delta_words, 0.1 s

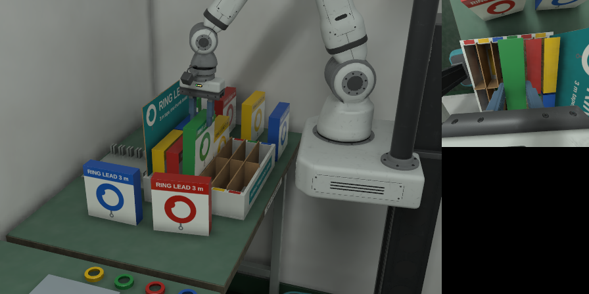R -50 553 1337, -4 100 2, -94 -4 33, 35. Base. Camera 772, 0 43 90, 100 -1 0

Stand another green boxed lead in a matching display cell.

R left 1 down 30 away 1 close 4 B500500500
